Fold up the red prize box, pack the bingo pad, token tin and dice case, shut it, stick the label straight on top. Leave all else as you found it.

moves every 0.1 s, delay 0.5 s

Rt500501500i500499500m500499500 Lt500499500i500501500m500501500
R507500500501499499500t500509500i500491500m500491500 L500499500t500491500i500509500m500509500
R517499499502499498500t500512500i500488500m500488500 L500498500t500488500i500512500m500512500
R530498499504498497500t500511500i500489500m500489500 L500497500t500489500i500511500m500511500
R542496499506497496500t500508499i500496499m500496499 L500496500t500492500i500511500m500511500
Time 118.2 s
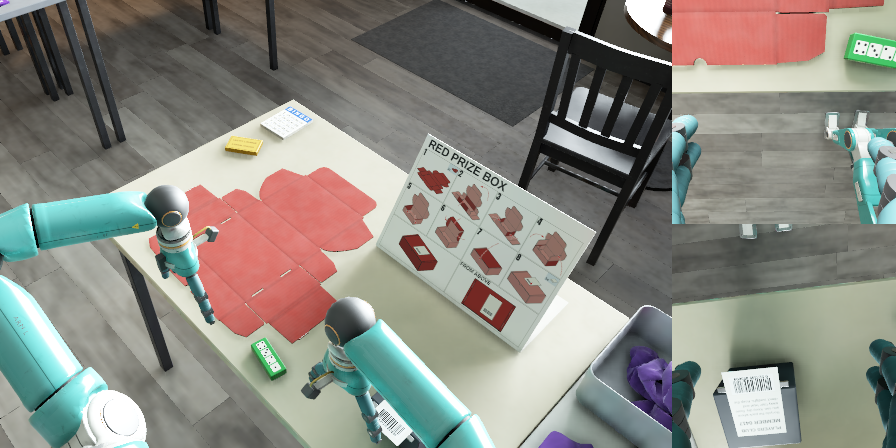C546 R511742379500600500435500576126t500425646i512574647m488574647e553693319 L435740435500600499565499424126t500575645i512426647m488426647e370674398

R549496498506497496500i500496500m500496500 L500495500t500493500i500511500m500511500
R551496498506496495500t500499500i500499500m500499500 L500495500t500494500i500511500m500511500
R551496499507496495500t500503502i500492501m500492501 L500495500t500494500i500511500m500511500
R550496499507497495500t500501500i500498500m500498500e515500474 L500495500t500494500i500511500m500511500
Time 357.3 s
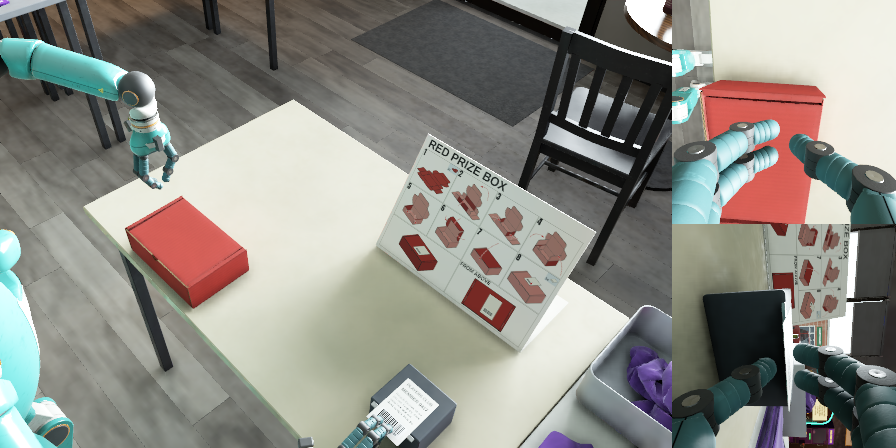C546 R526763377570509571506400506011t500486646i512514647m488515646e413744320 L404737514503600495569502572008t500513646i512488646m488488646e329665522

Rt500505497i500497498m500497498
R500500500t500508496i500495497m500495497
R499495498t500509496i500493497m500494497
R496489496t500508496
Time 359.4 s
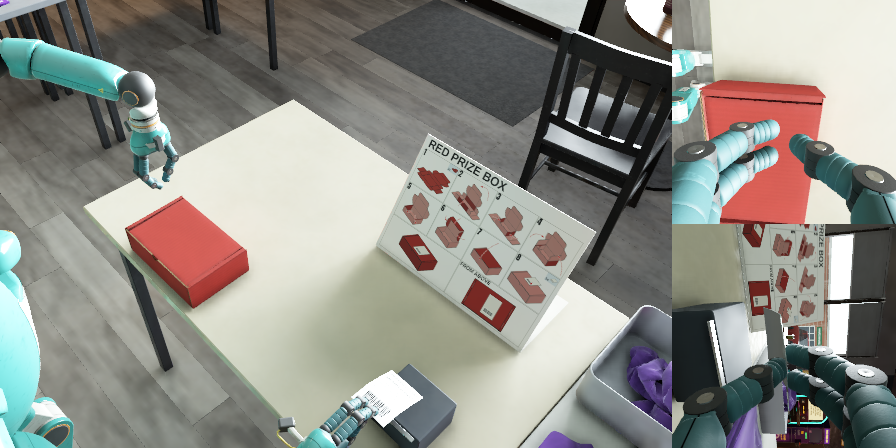C546 R517742378570509571506400507000t500495645i512508646m488508646e410731304 L404737514502600495569502572008t500513646i512488646m488488646e329665522

R464498538499500502500e519482504
R465499538e521487508
R465497538498499501500e522493513
R465498538e521501516
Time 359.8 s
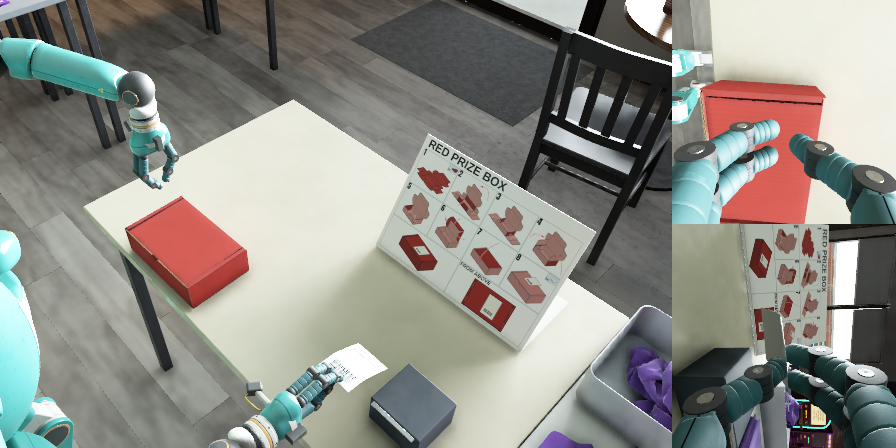C546 R502742393569512571508401509000t500495645i512508646m488508646e410721299 L404737514502600495569502572008t500513646i512488646m488488646e329665522

R464499538499500502500e520510521
R465498538499500502500e518518524
R465499538498499502500e515525529
R465498538
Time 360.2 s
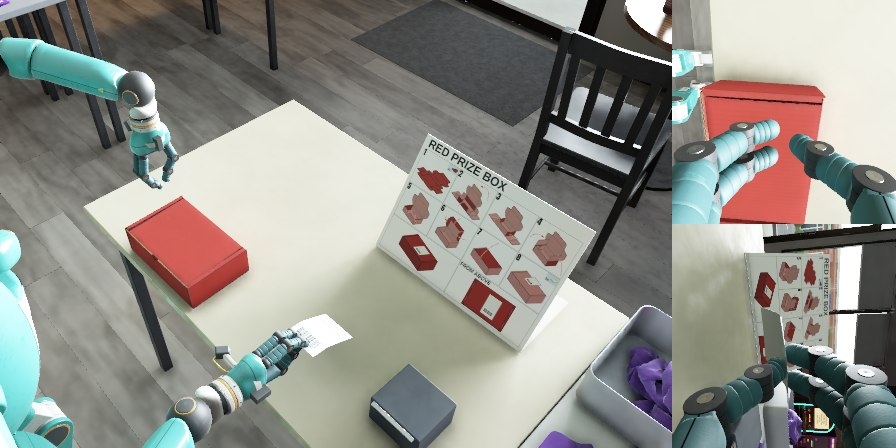C546 R488741407569514571510401510000t500495645i512508646m488508646e418714300 L404737514503600495569502572008t500513646i512488646m488488646e329665522

R464497538499499501500
R464499538499500502500
R465499538499500502500e502539547
R465498538498500502500e498538551
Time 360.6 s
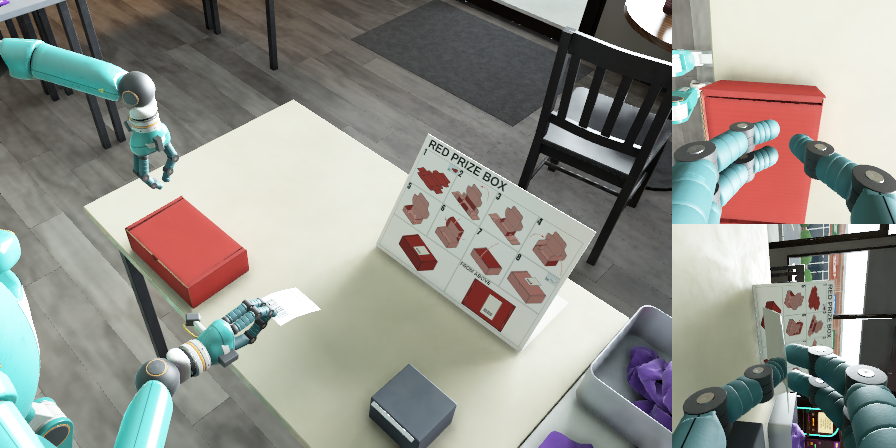C546 R472741423569518570513402513000t500495645i512508646m488508646e427718309 L404737514502600495569502572008t500513646i512488646m488488646e329665522

R465499537e495534554
R464498538499499501500e491530555
R464500538499499502500
R464498537499500502500
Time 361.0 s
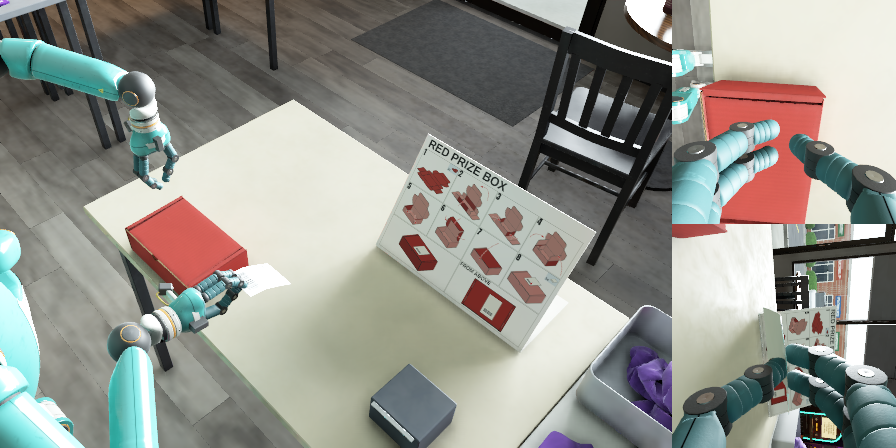C546 R456741439568521570514402515000t500495645i512508646m488508646e431732325 L404737514502600495569502572008t500513646i512488646m488488646e329665522

R464498537498500502500
R465499537
R465499538499500502500
R466499536499500502500
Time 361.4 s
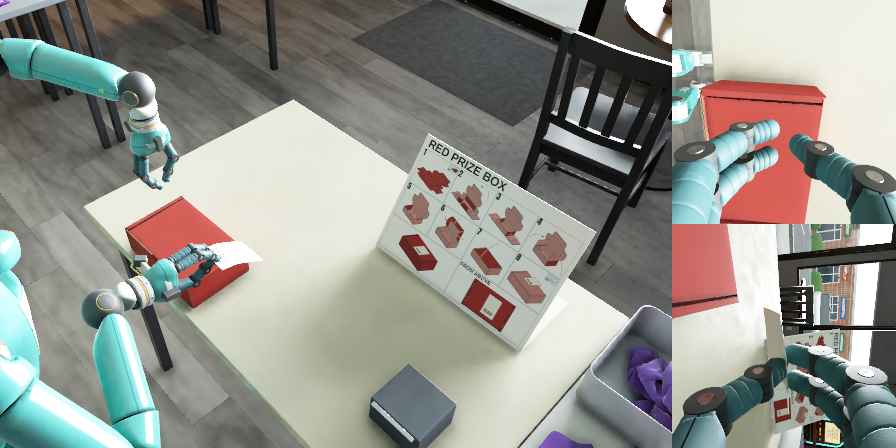C546 R441740455568524570516403517000t500495645i512508646m488508646e428748348 L404738514502600495569502572008t500513646i512488646m488488646e329665522

R472498529499499501500
R479499521499499501500
R489499511
hold
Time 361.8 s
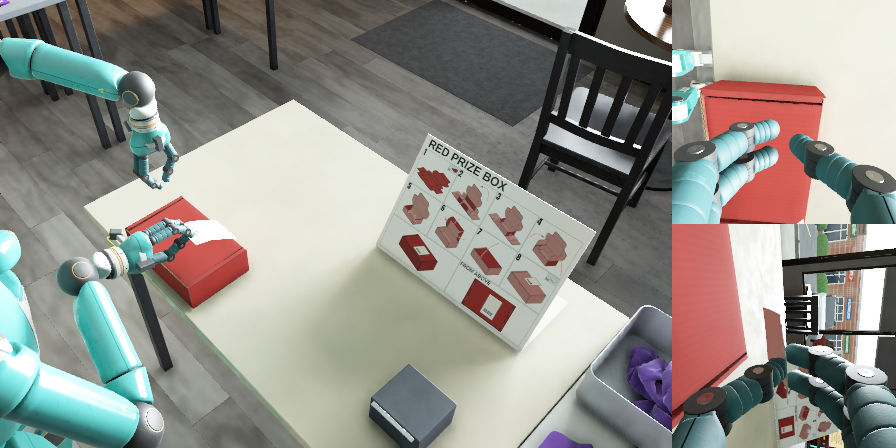C546 R423740473567527569518404519000t500495645i512508646m488508646e420755372 L404737514502600495569502572008t500513646i512488646m488488646e329665522

hold
hold
hold
R500505500499500500500
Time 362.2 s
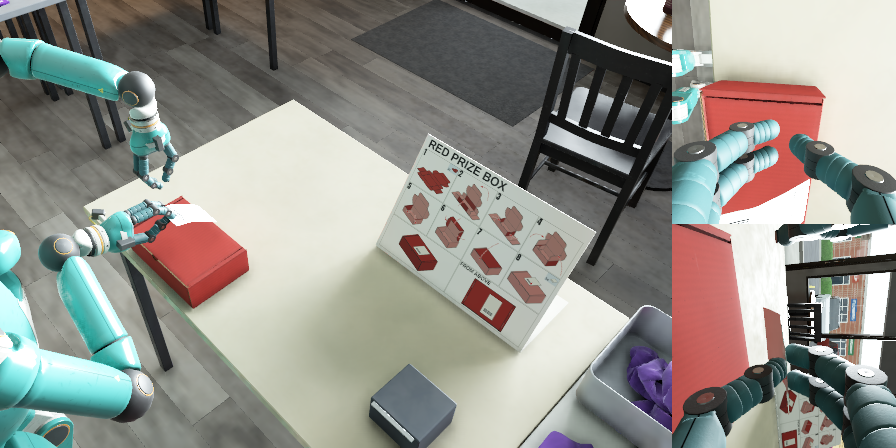C546 R412739484566529569520404521000t500495645i512508646m488508646e412756389 L404737514502600495569502572008t500513646i512488646m488488646e329665522

R499511499
R498517499499501501500 L503500498
R498520499 L507501495
R498518499497501503500 L512502491
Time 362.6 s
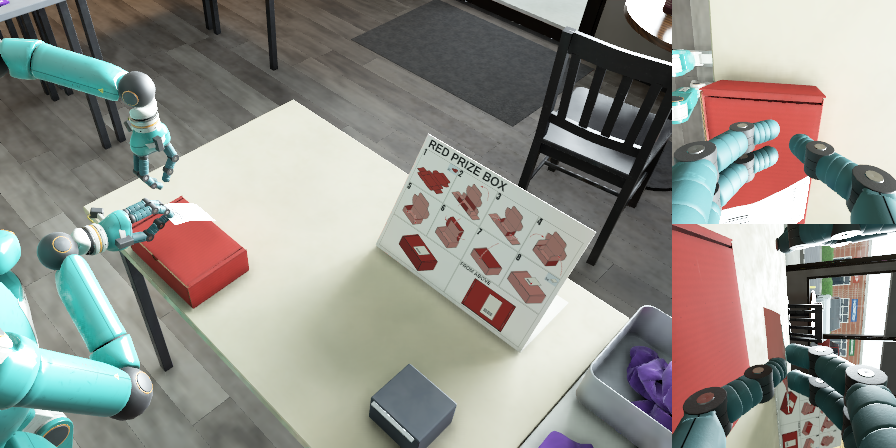C546 R412739484566529569520404521000t500495645i512508646m488508646e411756390 L404737514502600495569502572008t500513646i512488646m488488646e329665522

R499514498494501505500 L518503487
R499510499493500507500 L522505483501500499500
R499508499492500508500e489503504 L524508481
R499506499491500509500e480506505 L525511481
